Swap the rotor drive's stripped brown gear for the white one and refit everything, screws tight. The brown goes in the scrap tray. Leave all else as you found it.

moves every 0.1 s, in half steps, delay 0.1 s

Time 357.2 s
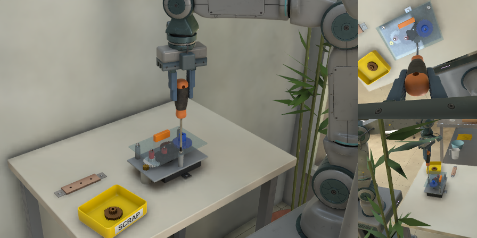C530 R508634509502600495594500534032e591575483

R498504500498528500500
R498504500500528500500
R498504500500522502500
R498504500500516502500
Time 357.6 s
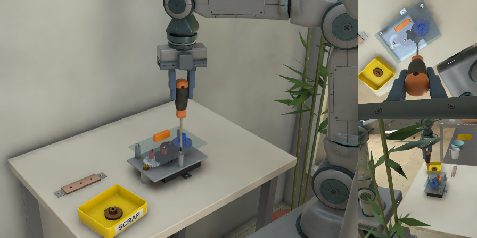C530 R508634509502600495598499518032e591575483

hold
hold
R498492500
R498480500498502500500
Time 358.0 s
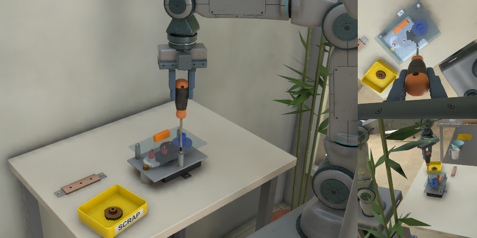C530 R508634509501600495599499513032e591575483

R496468501499492502500
R492456502501480504500
R479472505500470500500
R464488511500466498500
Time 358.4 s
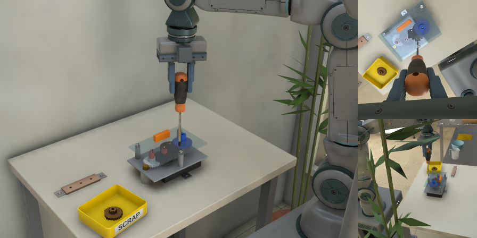C530 R507629509500600495598501519032e591575483

R458498513500464500500
R460502512500464502500
R458506513500462500500
R457506511500462500500
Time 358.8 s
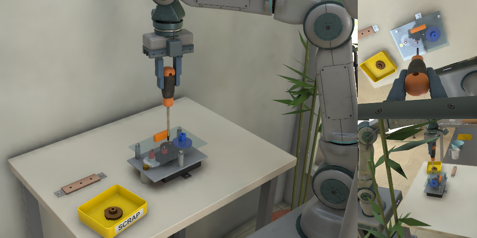C530 R499628512502600495590500544032e582577488

R457506511500464500500
R458506513500464500500
R458506513500464500500
R458506513500464502500
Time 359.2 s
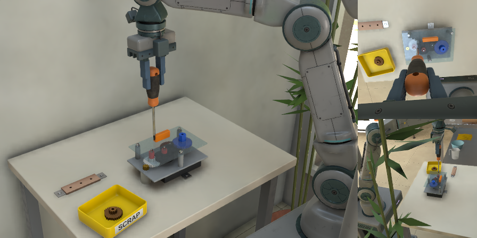C530 R490629514504600496574500567032e572581493

R462506512500466502500
R466506511500468500500
R471504507500476500500
R481502505500484500500
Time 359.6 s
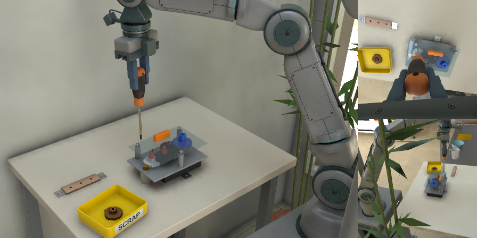C530 R481631517505600497555500584032e564585497

R491500504500492500500
hold
hold
hold
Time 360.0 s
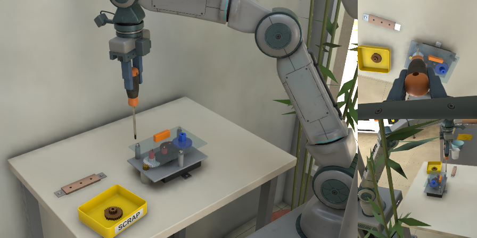C530 R478631517505600497548500587032e561587499

hold
R505506497500498500500
R509512496
R507514496
R502514500
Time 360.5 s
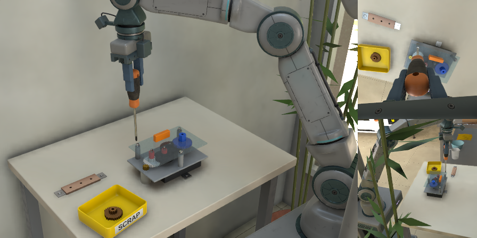C530 R479632517505600497548500588032e562586498

R500514500
R500510500
R500506500500506502500
R500506500500514500500
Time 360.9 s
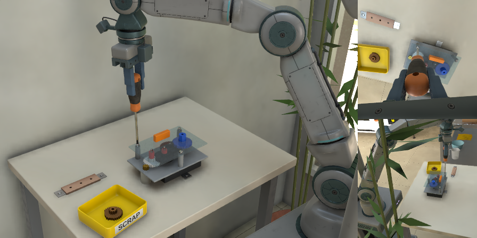C530 R480635517505600497548500588032e563586498

R498506500500520500500
R498506500500526500500
R498506500500530500500
R498506500500534500500
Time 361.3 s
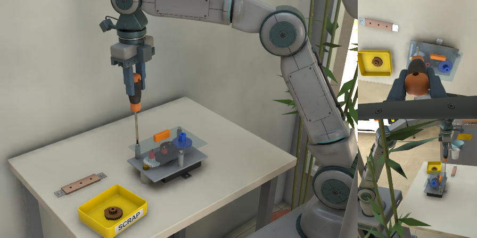C530 R480635517504600497559500581032e563586497

R498506500500536500500
R498506500500536500500
R498506500500536500500
R498506500500538500500
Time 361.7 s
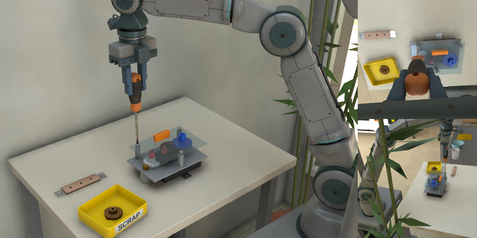C530 R480635517504600496577500563032e563586497

R498506500500538500500
R498506500500536500500
R500506500500536500500
R500506502500538500500
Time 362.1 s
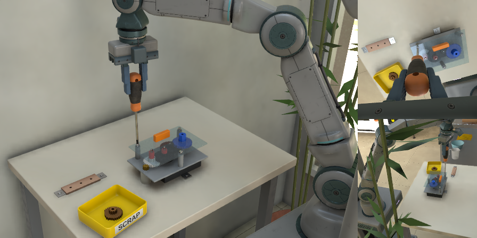C530 R479635517503600495591500541032e563585496

R499506502500536500500
R498506500500530500500
R498506500500524500500
R498506500500520500500
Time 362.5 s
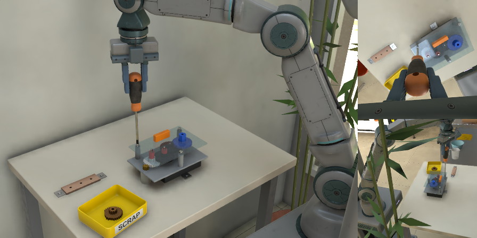C530 R479635517501600495598500519032e564585495

R498506500500514500500
hold
hold
hold
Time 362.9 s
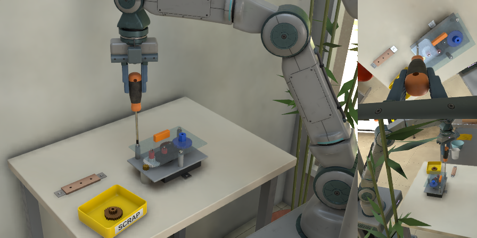C530 R479635517501600495599500511032e564585495

R500506502500506500500
R499506502500512500500
R499506502500518500500
R498506500500522500500
R500506500500520500500
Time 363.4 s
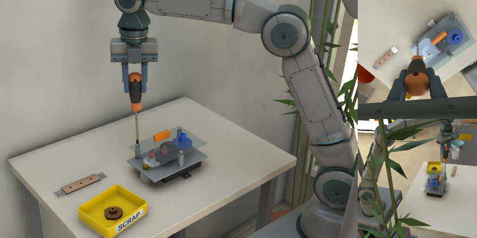C530 R479635517501600495600500505032e564585495

R500506500500516500500
hold
hold
R498492500500504500504
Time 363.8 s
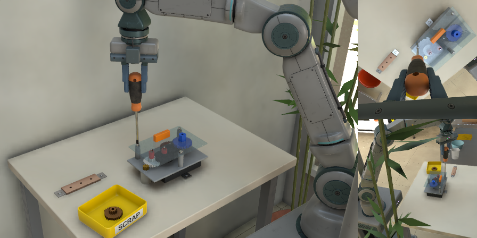C530 R479635517500600495600500496032e564585494

R500476500500508500500
R510454498502518501500
R521436495507528502504
R540452494508534500500
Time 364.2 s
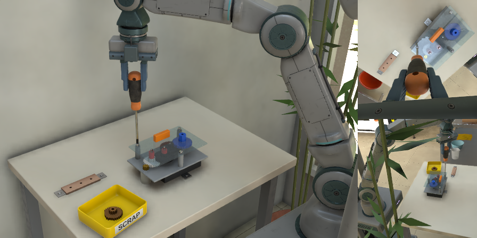C530 R480631517500600495599499489032e564584494

R549476498509536496500
R560488501509538496500
R562496501509538496500
R561506503509538496500
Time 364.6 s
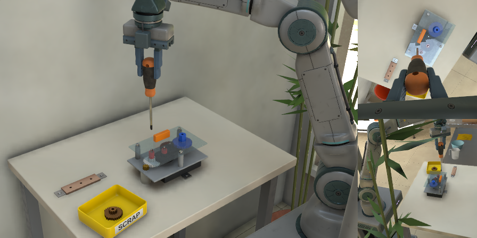C530 R490624516501600502593500464032e573580489

R559510504509538494500
R557510504507538494500
R555512507507538494500
R556512509506538492500
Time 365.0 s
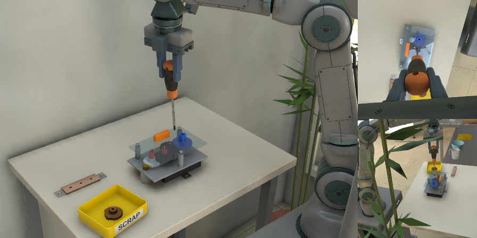C530 R502625517506600507579500439032e583577485

R554512509506538492500
R552514512506538492500
R553514514506538492500
R553512515504538491500
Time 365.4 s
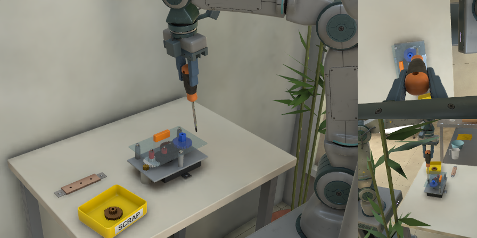C530 R514628519513599510559500419032e590575483

R552512518504538491500
R552514520504538491500
R554514519504538491500
R555514521501538489500
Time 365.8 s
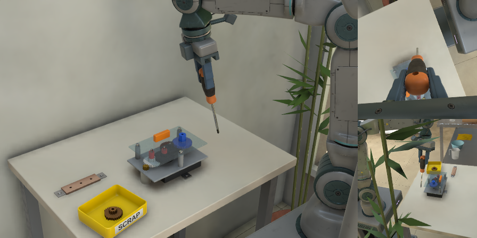C530 R525631523522597508533500406032e594575482

R553518524501538489500
R552524526501538489500
R550530529500538492500
R549538529500536492500
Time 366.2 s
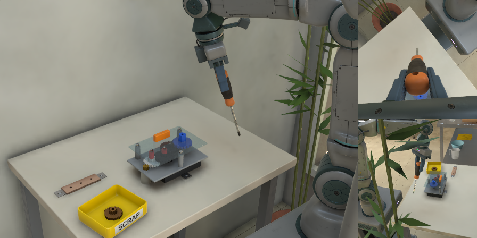C530 R537635528530595501505500400032e596574482

R542548529500536490500
R534558529499538488500
R526564529498538490500
R517562527498534492500
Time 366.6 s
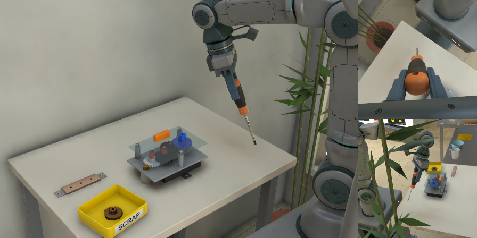C530 R546646534536593492477500403032e594575485

R510556522499530494500
R504544516499520494500
R500532508500512498500
R493522504501506504500
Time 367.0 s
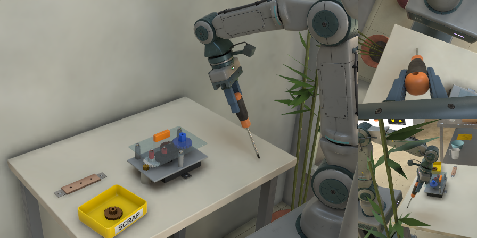C530 R549658539538591482457500410032e587576491

R485516506504502509500
R476520510508500515500
R468526514509500518500
R462536520509500520500
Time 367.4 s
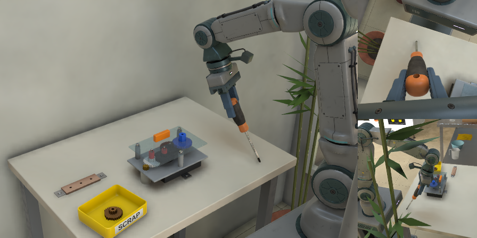C530 R546662540532593483454500411032e586577491

R454544524512500522500
R454550524514500523500
R458552521512500524500
R465556517512500524500
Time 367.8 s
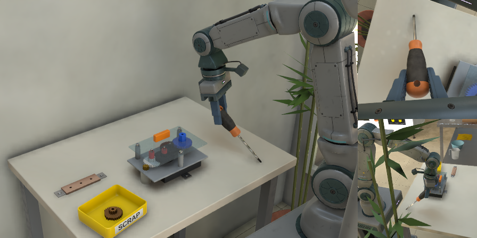C530 R537671545518598491455500411032e584577493

R469556516512500524500
R474556513509500518500
R480556511507500511500
R485550508503500505500
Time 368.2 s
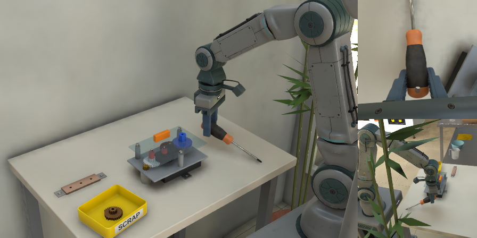C530 R530683548503600498455500411032e582578495

R491538504
R495532503
R496526501
R498516500
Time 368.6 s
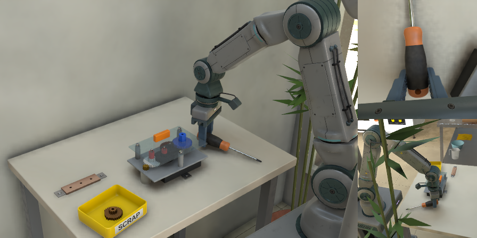C530 R528692549500600500455500411032e577580498

hold
hold
hold
R500500500500500500520
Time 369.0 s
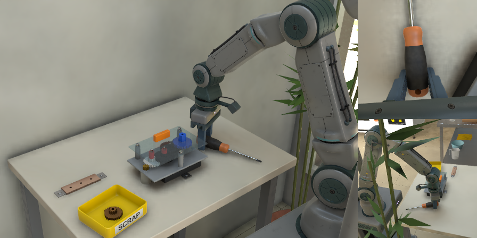C530 R528695549500600500455500411032e576581499

hold
hold
hold
R500492500
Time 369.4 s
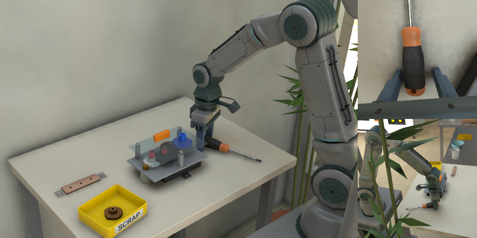C530 R527695549500600500455500411052e576581499

R500478500
R500456500
R500432500
R501414498
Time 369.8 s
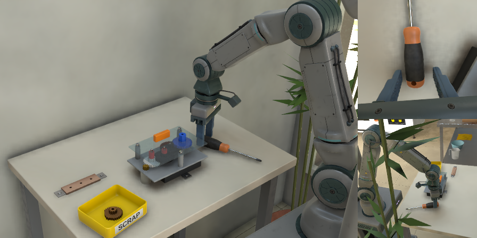C530 R527688550500600500454500411052e578580497

R503404495
R510404491
R516406482
R527414468500498500500
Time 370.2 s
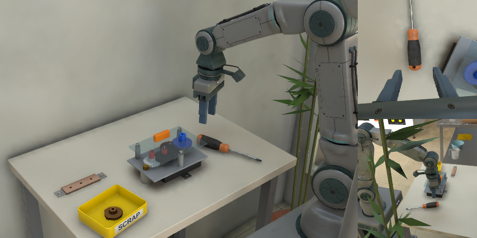C530 R529668548500600500454500411052e587577491

R538426453
R547446443
R552468437
R546484445
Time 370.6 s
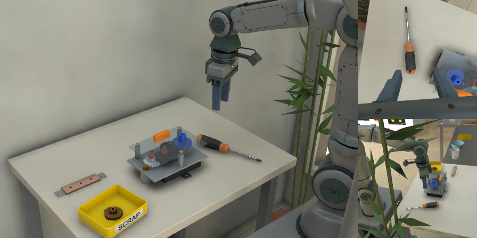C530 R537653538500600500455500411052e600574482

R533494461
R519500477
hold
hold
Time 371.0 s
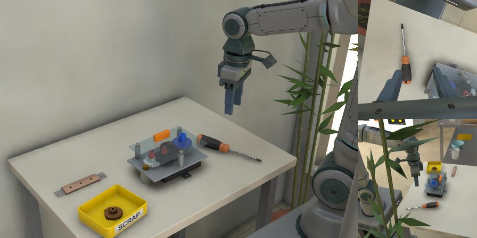C530 R543652530500600500455500411052e610574475

hold
hold
hold
hold
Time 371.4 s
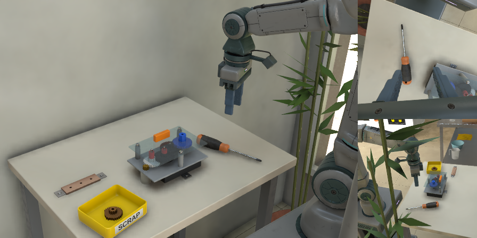C530 R543652530500600500455500411052e610574475

hold
hold
hold
hold
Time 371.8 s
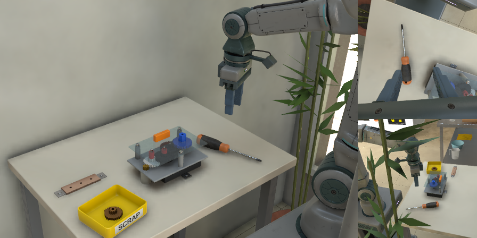C530 R543652530500600500455500411052e610574475

hold
hold
hold
hold
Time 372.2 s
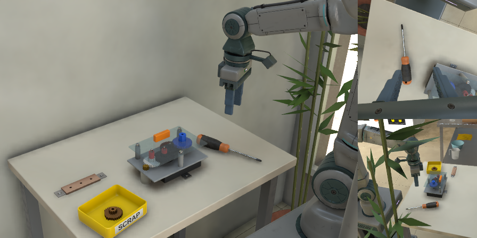C530 R543652530500600500455500411052e610574475

done
